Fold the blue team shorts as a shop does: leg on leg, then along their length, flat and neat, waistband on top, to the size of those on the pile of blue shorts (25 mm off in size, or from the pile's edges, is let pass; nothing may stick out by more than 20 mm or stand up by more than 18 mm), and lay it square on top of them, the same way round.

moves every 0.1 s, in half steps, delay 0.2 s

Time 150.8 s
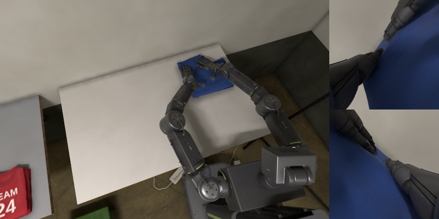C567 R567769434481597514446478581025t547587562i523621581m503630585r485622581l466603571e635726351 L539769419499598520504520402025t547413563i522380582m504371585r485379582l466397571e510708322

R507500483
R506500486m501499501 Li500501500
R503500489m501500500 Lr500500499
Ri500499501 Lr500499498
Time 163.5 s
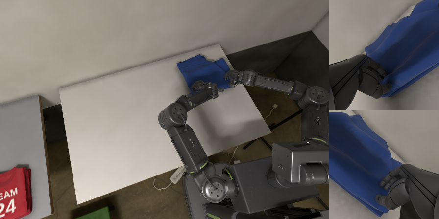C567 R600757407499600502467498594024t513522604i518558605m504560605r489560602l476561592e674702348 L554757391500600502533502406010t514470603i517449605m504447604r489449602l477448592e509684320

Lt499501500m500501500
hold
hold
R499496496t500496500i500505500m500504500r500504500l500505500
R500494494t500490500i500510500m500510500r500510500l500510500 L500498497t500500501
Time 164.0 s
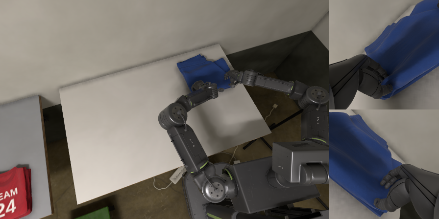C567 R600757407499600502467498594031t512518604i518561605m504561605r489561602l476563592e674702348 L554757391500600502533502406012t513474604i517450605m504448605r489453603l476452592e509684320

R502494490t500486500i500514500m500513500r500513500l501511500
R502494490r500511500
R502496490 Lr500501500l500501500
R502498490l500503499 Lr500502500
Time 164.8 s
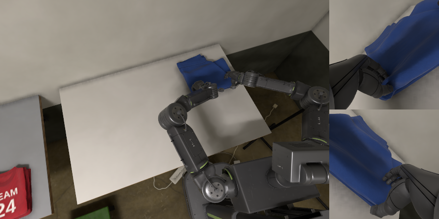C567 R600756405499600502467498594059t512503604i518575605m504575605r489576602l477576591e676701348 L554757390500600502533502406013t513475605i517450605m504448605r489455603l476453592e509684320

R502506493511500503500l499503499 Li500501500
R499506493511500503500
R500506494512500505500 Lt500498499
R500506494510500505500 Ll501501500
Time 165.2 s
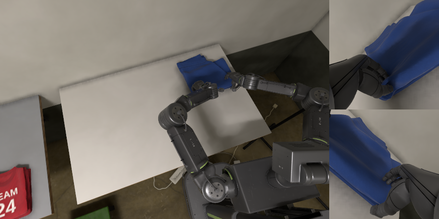C567 R601757404497600508467492594059t512503604i518575605m504575605r489576602l478574592e678702347 L554757390500600502533502406013t513475605i517450605m504449605r489455603l476453592e509684320

R500504497508500503500
hold
hold
hold
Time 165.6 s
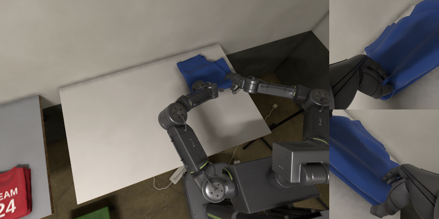C567 R601758404495599514468485593059t512503604i518575605m504575605r489576602l477575592e679704346 L554757390500600502533502406012t513474604i517450605m504449605r489455603l477454592e509684320

R500498500499500499500t500505500i500497500m500497500r501498500l500498500
Rt500507500i500495500m500495500r501496500l500496500
R500498503i500495500r500496500l500496500
R498498504t500506500i500495500m500495500r500496500l499499499
R497498503t500505500i500495500m500495500r500495500l499502499
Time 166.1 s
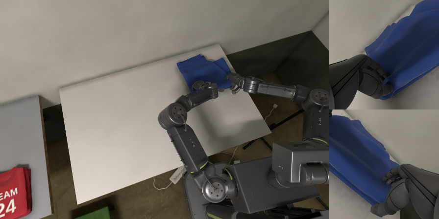C567 R601758404495599514468485594054t512506604i518573605m504573605r490574602l478571593e679704346 L554757390500600502533502406012t513474604i517450605m504449605r489455603l477454592e509684320

R497498503i500495500m500495500r500495500l499503498
R497498503497500500500t500504500i500495500m500495500r500495500l499508498
R498496504496500498500t500504500i500495500m500496500r500495500
R498496504493500498500i500495500m500495500r500495500
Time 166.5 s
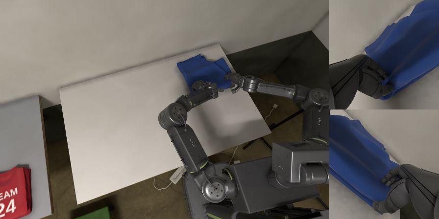C567 R600758405496599514468486594041t512513604i518566605m504566605r490568602l478568593e678704347 L554757390500600502533502406012t513474604i517450605m504449605r489455603l477454592e509684320

R498496504493500498500t500503500i500495500m500496500r500495500
R498496504493500498500t500503500i500495500m500496500r500494500
R496496504493500498500t500503500i500495500m500496500r500494500
R496496504492500497500t500503500i500495500m500496500r500494500
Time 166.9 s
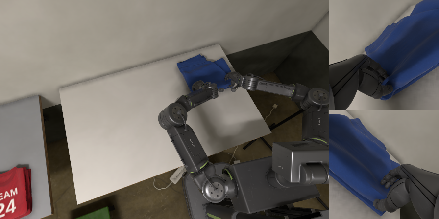C567 R600758406496599510467489594033t512516604i518562605m504561605r490563602l477575592e677704347 L554757390500600502533502406012t513474604i517450605m504449605r489455603l477454592e509684320

R498496504493500495500t500503500i500495500m500496500r500494500
R498496504494500497500t500503500i500495500m500496500r500494500
R498496504496500498500t500503500i500495500m500496500r500494500
R498498504496500498500t500504500i500495500m500495500r500494500
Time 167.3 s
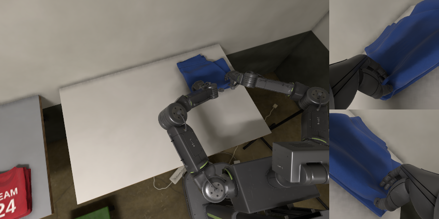C567 R600757407498600505467495594025t512519604i518556605m504557605r490556603l477575592e675703348 L554757390500600502533502406012t513474604i517450605m504449605r489455603l477454592e509684320

R498498504496500498500t500504500i500494500m500495500r500494500
R497498503t500504500i500494500m500495500r500494499
R497498503497500500500t500504500i500494500m500495500r500494499
Rt500504500i500494500m500495500r500494500
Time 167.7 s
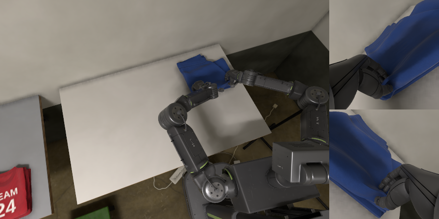C567 R599757408499600502467498594016t513522604i518550606m504552605r490549603l477575592e673702349 L554757390500600502533502406012t513474604i517450605m504449605r489455603l477454592e509684320

Rt500505500i500494499m500495500r500495500
Rt500506500i500493498m500495500r500495500
Rt500507499m500495499
Rt500506499m500494499r500497500
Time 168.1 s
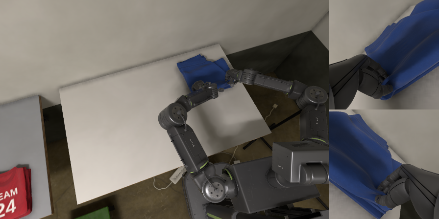C567 R599757409500600501467499594008t513524605i518544606m504547606r490542603l476575592e673702349 L554757390500600502533502406012t513474604i517450605m504449605r489455603l477454592e509684320

Rt500503499m500494499
Rm500494499
Rt501520494i498492497m500495497l500499500
Rt504536483i498484492m501492494
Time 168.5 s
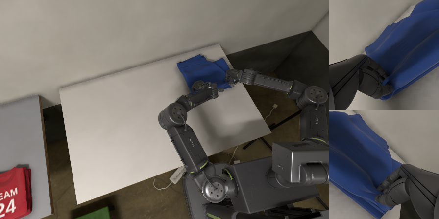C567 R599757409500600501467499594004t513525605i518541605m504543606r489539603l476575592e673702349 L554757390500600502533502406012t513474604i517450605m504449605r489455603l477454592e509684320

Rt507546471i497477486m501488491l500498501
Rt506543471i498476485
hold
Ri497475485m500487492
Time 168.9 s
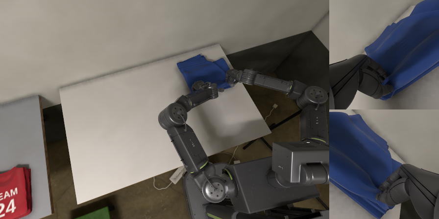C567 R599757409500600501467499594000t513529605i517541605m505541605r489539603l477572593e673702349 L554757390500600502533502406012t513474604i517450605m504449605r489455603l477454592e509684320

Lt500495499i500503499m500501500
Rt506542472 Lt502481494i500510497m500505499
Lt504467484i499518492m500509496
Lt506460474i499523488m500512494
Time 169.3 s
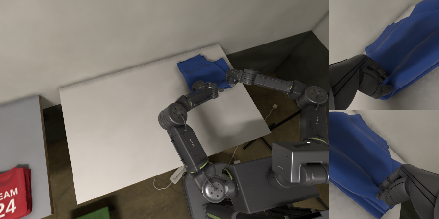C567 R599757409500600501467499594000t514530604i518542605m504542605r489539603l476573592e673702349 L554757390500600502533502406011t513473604i517451605m504449605r489455603l477454592e509684320

Li497524488r500502499l500501500
hold
Li497526487m501511495r500503499
Lt505464475m502512495l500502500
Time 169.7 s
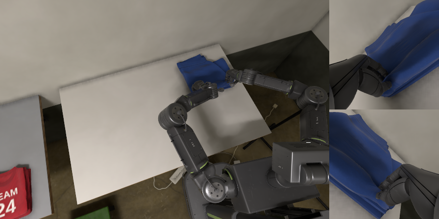C567 R599757409500600501467499594000t514530604i518542606m504542605r489539603l476573592e673702349 L554757390500600502533502406003t515467603i519450605m502452604r489455603l477454592e509684320

Li497527486r500503500
Lt505463475
Li498527486m500512494r501503500
hold
Li497528486m500513494l500501500
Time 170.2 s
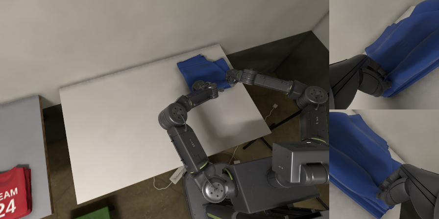C567 R599757409500600501467499594000t514530604i518542606m504542605r489539603l476573592e673702349 L554756391500600502533502406003t515467603i518451606m504452605r489456603l477456592e509684320

Lr500502499
Lt505462474r500502499
R500496500 L499500499500500500500i497528485r500503499l500501500
R500492500503500500500 L499496499i497529485m502512494
R501486499504500502500e501492501 L499488499501500501500t505461473l500501500
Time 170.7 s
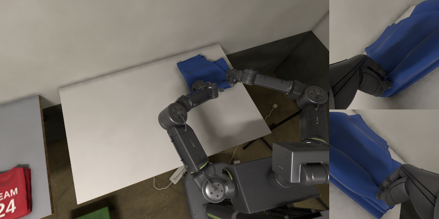C567 R599757409499600501467499594000t514530604i518542606m504542605r489539603l476573592e673702349 L554756391500600502533502406003t515467603i518451606m502454604r489458603l477457592e509684320

R500478497507500502500e506486497 L499482499504500502500m503512494
R500468497510502502500 L500472500508500503500t505460473l500501500
R500462500511502503500 L499464501510500505500i497530484m503512494
R499458501511500503500 L498458504511500506500
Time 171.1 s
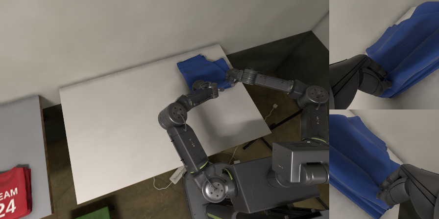C567 R599755409499600503467497594000t514530604i518542606m504542605r489539603l476573592e673701349 L554755391499600503533503406002t515467603i518451607m501454604r489459603l477458592e509683319

R498458504512500505500 L498458504512500505500r500502500
R497458506515500505500 L497458506514500504500
R495458507515500505500 L497458508515500505500
R497458508515500505500 L497458508515500505500e504480496
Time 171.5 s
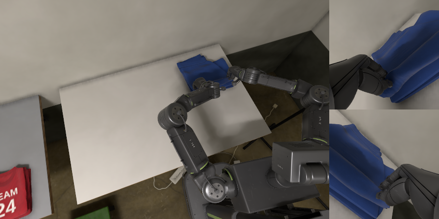C567 R599748410497599510468489594000t514530604i518542606m504542605r489539603l476573592e675699348 L554748392496599510533510406002t517467604i519451607m507454605r489460603l477459592e509680318

R495458510517500507500 L495458510517500507500
R495460510518500505500 L495460510517500507500
R495462510518500505500 L495462510517500507500
R497468508515500505500 L497468508514500504500
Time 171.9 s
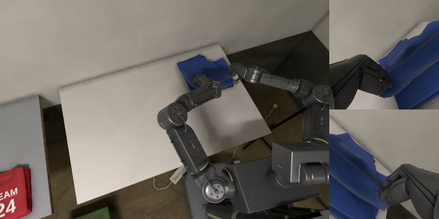C567 R598741412493598520468479593000t514530604i518542606m504542605r489539603l476573592e677697347 L553741394493598519532520407002t517467604i519451607m507454605r489461603l477459592e508677317

R497474506511500503500 L497474506513500502500
R498482504508500503500 L498482504
R499488501 L497488503507498502500
R500492500
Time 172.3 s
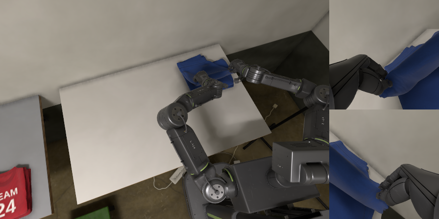C567 R597735414490595529469470590000t514530604i518542606m504542605r489539603l476573592e677697347 L552735396490596528531530410002t517466603i519451607m507454605r489461603l477459592e508675316

L499496499
L500498497500500500500
hold
hold
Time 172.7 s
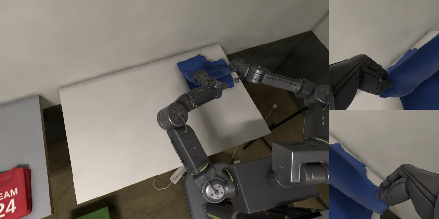C567 R597733415489595531469468589000t514530604i518542606m504542605r489539603l476573592e678696347 L552734397489595531531532411002t517466603i519451607m507454605r489461603l477459592e508675316

R499496499503500500500 L500494497
R499494499 L499492499501500501500
R499488501504500502500 L499486501504500502500
R497484503507500502500e496494501 L497482503507500502500
R497476506511500503500e496492501 L497476506511500503500
R495472507512500505500 L497470508512500505500
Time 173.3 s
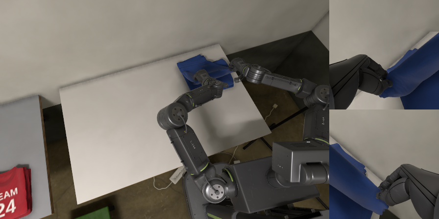C567 R597733415489594532469466589000t514530604i518542606m504542605r489539603l476573592e678696347 L552733397489594531531533411002t517466603i519451607m507454605r489461603l477459592e508675316

R495466512515500505500 L495464512515500505500e506488497
R493460517518500505500 L495460515518500505500e506488497
R492456521521500508500 L493454519522500507500l500501500e504490499
R492452524524500508500 L492450524524500508500e506492500
